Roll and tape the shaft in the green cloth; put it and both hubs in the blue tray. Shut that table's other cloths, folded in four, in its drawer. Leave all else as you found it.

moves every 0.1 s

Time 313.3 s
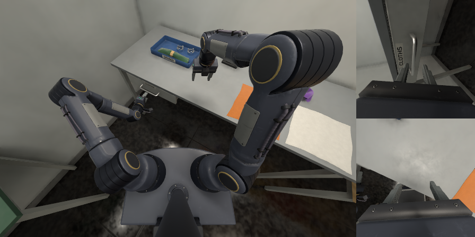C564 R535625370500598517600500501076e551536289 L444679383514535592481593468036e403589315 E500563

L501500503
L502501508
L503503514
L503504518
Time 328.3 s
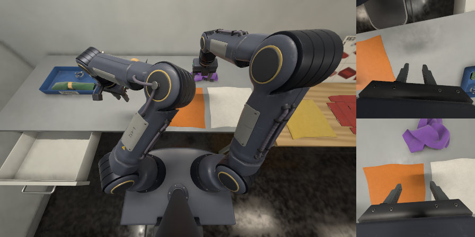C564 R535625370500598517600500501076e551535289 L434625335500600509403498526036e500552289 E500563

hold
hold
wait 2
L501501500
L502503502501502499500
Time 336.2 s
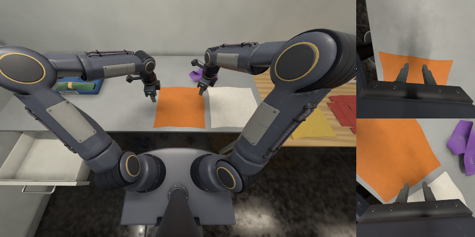C564 R538636356497600506551497586036e563536290 L470639347500600500499500600036e419549296 E500563

R502506490498482498500
R502506491499482498500
R503507491499482498500
R503507491498482499500
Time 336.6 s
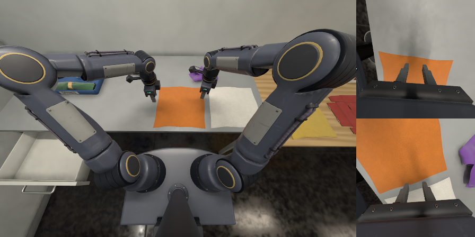C564 R539639353498600503527497596036e564537290 L470639347500600500499500600036e419549296 E500563

R503506491498482499500
R502505492499485499500
R502504493499487499500
R501503495499491499500
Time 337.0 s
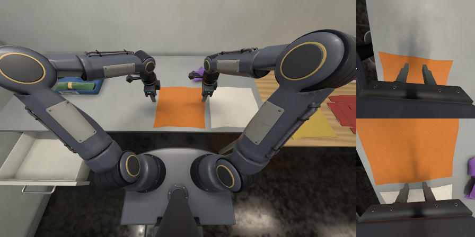C564 R540642350499600501504499600036e566537291 L470639347500600500499500600036e419549296 E500563

R501502497500495499500
hold
hold
R500499499500500500500
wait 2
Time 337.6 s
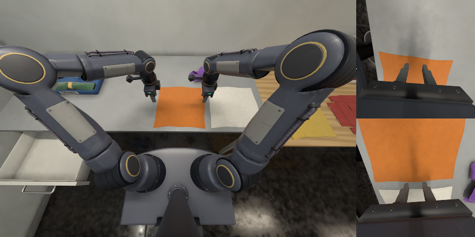C564 R540642349500600500499500600036e566537291 L470639347500600500499500600036e419549296 E500563

R501502499 L501503499
R501507498 L501508500
R502514498 L502517501
R503519499 L503523502
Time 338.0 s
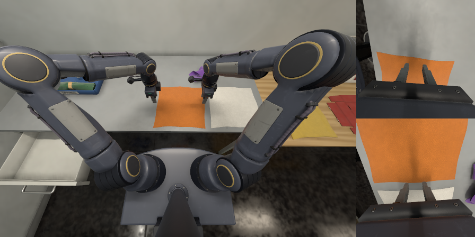C564 R541646349500600500499500600036e566538293 L470642348500600500499500600036e419550298 E500563

R504523499 L504528502
R504525498 L504529502500500500500
R504521498 L503526502
R503516498 L503521501
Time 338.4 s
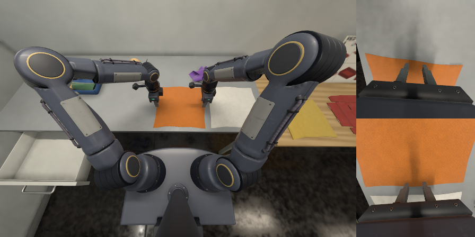C564 R542655349500600500499500600036e565541297 L472654349500600500499500600036e421555305 E500563

R501511499 L502515500
R500508499 L501510499
R500506499 L500507499
R500505499e495502504 L500505499
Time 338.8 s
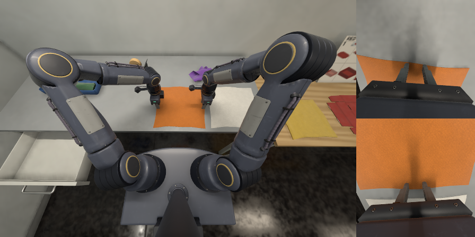C564 R542659349500600500499500600036e564543300 L472659349500600500499500600036e422557308 E500563

L500503500
hold
hold
R500503499500500500497 L500503499500500500497
hold
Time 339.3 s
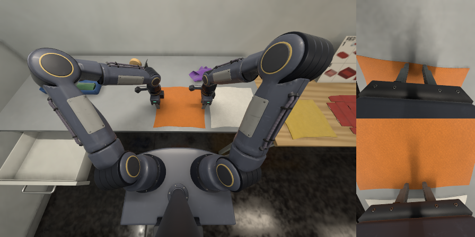C563 R542660349500600500499500600036e563543301 L472660349500600500499500600036e422558308 E500563

hold
hold
L500503499500500500497
R500503499500500500497
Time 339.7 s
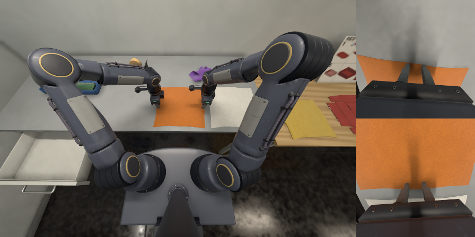C563 R542660349500600500499500600030e563543301 L472660349500600500499500600031e422557308 E500563

L500503499499500500497
R500503499500500500497
L500503499500500500497
R500503499500500500497
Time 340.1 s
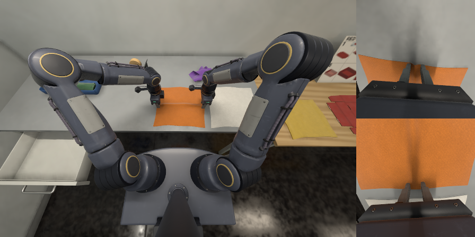C563 R542660349500600500499500600026e563543301 L472659349500600500500500600025e422558308 E500563

L500503498500500500497
R500503499500500500497
L499503499500500500497
R501503499500500500497
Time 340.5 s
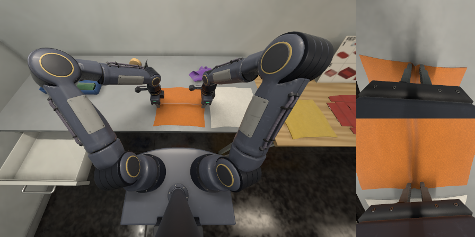C563 R542660349500600500500500600021e563543301 L472659349500600500500500600020e422557308 E500563

L499503499500500500497
R500503499500500500497
L500503499500500500497
R500503499500500500497
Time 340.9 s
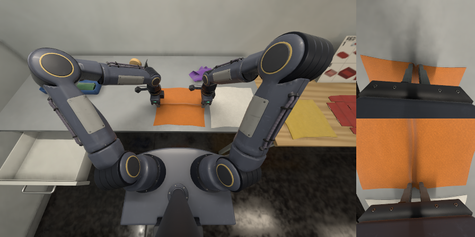C563 R542659349500600500500500600017e563543301 L472660349500600500500500600015e422557308 E500563

L500503499500500500497
R501503499500499500497
L499503499500500500497
R500503499500500500497
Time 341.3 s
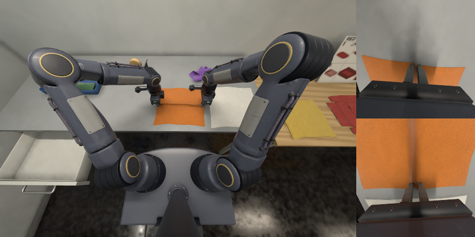C563 R542660349500600500499500600012e564543301 L472660349500600500500500600009e422557308 E500563

L499503499499499500497
R500503499500500500497
L499503499500500500497
R501503498500500500497
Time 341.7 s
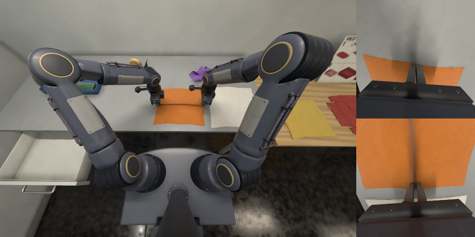C563 R542659349500600500499500600003e564543301 L472659349500600500499500600003e422558308 E500563

hold
L499503498500500500508
hold
hold
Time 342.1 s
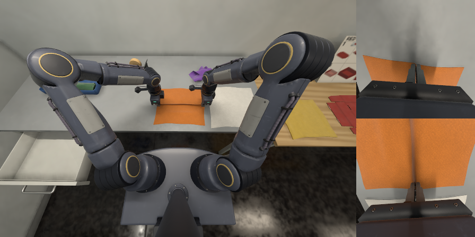C563 R542659349500600500499500600002e564543300 L472659349500600500500500600003e422557308 E500563

hold
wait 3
L499503499499500500490
hold
hold
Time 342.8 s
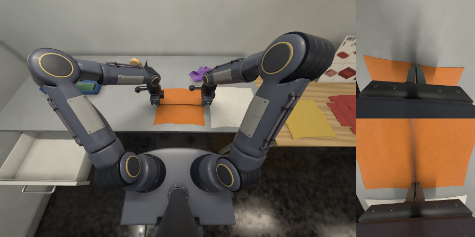C563 R542659349500600500499500600002e564543300 L472659349501600500500500600003e422558308 E500563

hold
hold
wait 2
R500499500 L499499499
R500494500 L500494500
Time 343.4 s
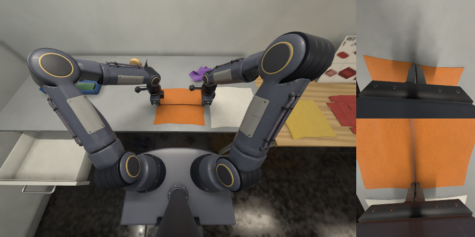C564 R542659349500600500499500600002e564543300 L472659349500600500499500600003e422557308 E500563

R500485502 L500485501
R500477503 L501477501
R499474504 L501474502e498494493
R499475505 L501474504
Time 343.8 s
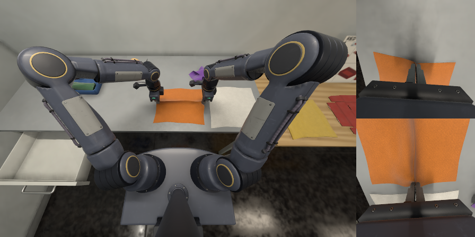C564 R542651350500600500499500600002e565540296 L473651350500600500500500600003e421555305 E500563

R499475507 L500475506
R500474509501500500500 L501474508501500500500
R500473511502500500500 L501473510502500500500
R500473512503500500500 L500473512503500501500
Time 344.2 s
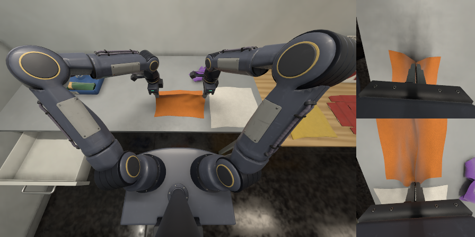C564 R542641354500600501499499600002e566538292 L473641354500600501499499600003e421552302 E500563

R499473514503500500500 L500473514503500501500
R500474515503500500500 L500474515503500500500
R500475517503500500500 L500475517503500500500
R500478518503500500500 L500478518504500500500
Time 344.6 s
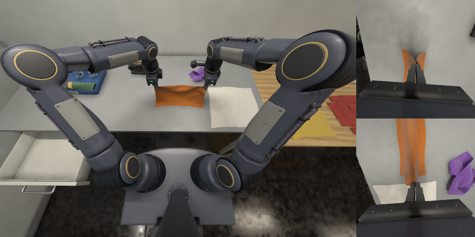C564 R542630361500600506499494600002e566537291 L473630360500600505500495600003e423550301 E500563

R500481519504500500500 L500481519504500500500
R500484520504500500500 L500484520504500500500
R500485522504500500500 L500486522504500500500
R500488521504500500500 L500488522504500500500
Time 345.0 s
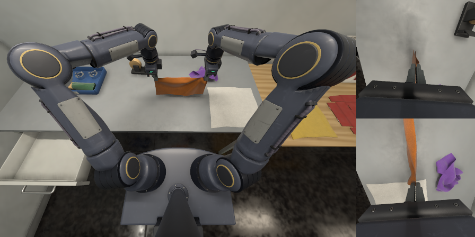C564 R542622370499599511499489599002e565538293 L473623369500599510500490599003e425551302 E500563

R500491516 L500491517
R500494511502500500500 L500494510502500500500
L500497505
hold
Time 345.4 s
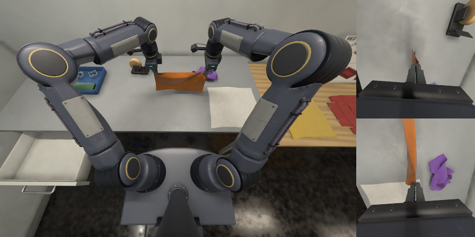C564 R542620375499599514499486599002e565540295 L473620375500599513500487599003e426552304 E500563

R500499499
hold
hold
hold
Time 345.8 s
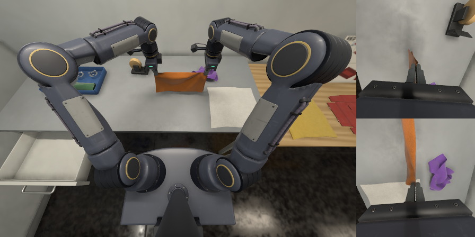C564 R542620375499599514499486599002e565540295 L473620375500599513500487599003e426552304 E500563

hold
hold
hold
hold
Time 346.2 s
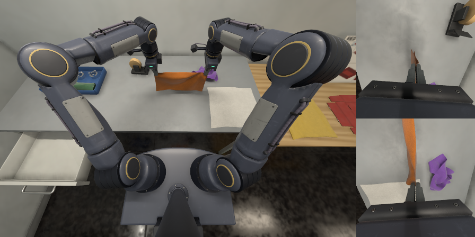C564 R542620375499599514499486599002e565540295 L473620375500599513500487599003e426552304 E500563

hold
hold
hold
hold
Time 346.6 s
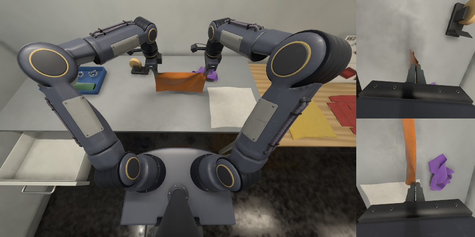C564 R542620375499599514499486599002e565540295 L473620375500599513500487599003e426552304 E500563

hold
hold
hold
hold
